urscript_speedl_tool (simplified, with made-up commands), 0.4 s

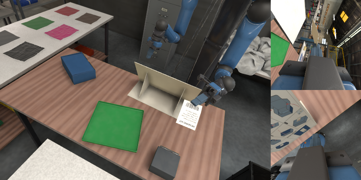R 174 646 989, -21 97 -15, -61 0 80, 0. L 311 500 452, -82 7 -57, -6 -100 -4, 0. Base. Camera 863, 9 70 70, 99 -12 0

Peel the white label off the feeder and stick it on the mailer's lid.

right: speedl(in_tool([0.000, 0.000, 0.000, 0.00, 0.00, 0.00]), a=5)
right: rq_move(255)
left: speedl(in_tool([0.000, 0.000, 0.000, 0.00, 0.00, 0.00]), a=5)
left: rq_move(255)
set_base([0.036, -0.082, 0.000])
